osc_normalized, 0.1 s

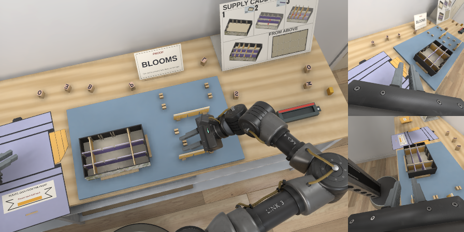R 387 -365 1029, 9 80 -59, 100 -8 4, 26. L 528 189 1037, 47 -67 -57, -82 -57 0, 14. Base. Camera 96 -232 2072, 35 -12 -93, -32 -95 -1

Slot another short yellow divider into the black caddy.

[0.000, -0.096, -0.133, -0.004, 0.011, -0.007, 0.52, 0.000, 0.000, 0.000, 0.000, 0.000, 0.000, 0.74, 0.000, 0.000, 0.000]
